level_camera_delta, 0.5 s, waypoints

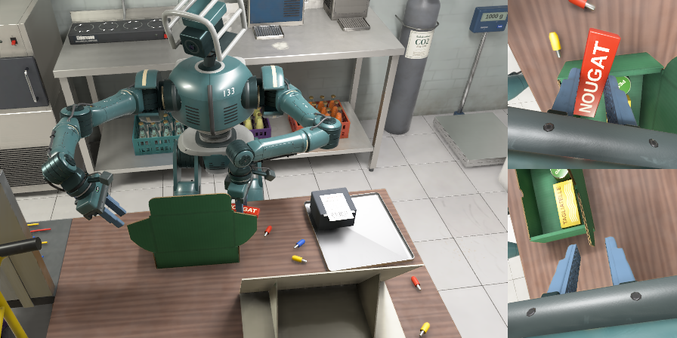R -358 896 873, 52 85 5, 8 1 -100, 32. L -40 1002 1015, 1 100 1, -26 1 -97, 30. Base. Camera 1132, 0 64 77, 100 0 0

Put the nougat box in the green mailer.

R500500500 L402517508499461500498 B500500500
